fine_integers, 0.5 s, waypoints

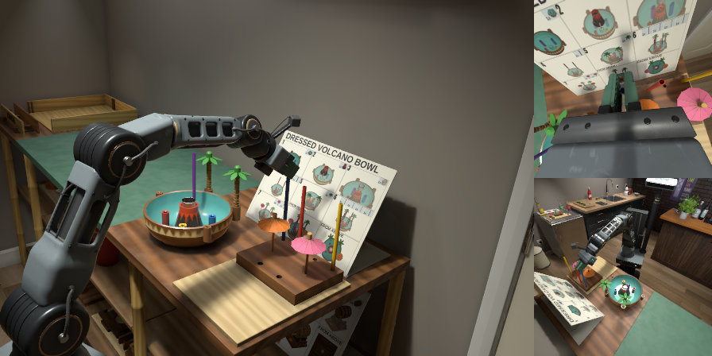R 668 -165 247, 69 -36 -62, -46 -89 0, 9. Base. Camera -345 -635 668, 82 43 -37, 49 -87 6
66846,-16479,24733,25825,-6338,12468,870,0,0,0

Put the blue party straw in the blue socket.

64374,-12588,42129,26191,-5583,12707,577,16,-1,-5
